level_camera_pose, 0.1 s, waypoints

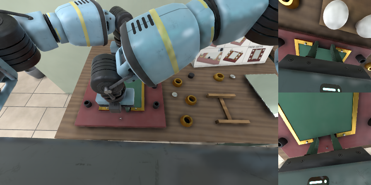R -72 390 163, 0 100 2, 100 0 -2, 40. L -66 390 403, -1 100 -3, 100 1 -2, 40. Base. Camera 1228, 0 85 52, 100 0 0
R482597291500600502600500498040 L483597351499600497600501498040 B500500500

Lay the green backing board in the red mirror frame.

R482597292501600506600500498040 L484598350499600494600501498040
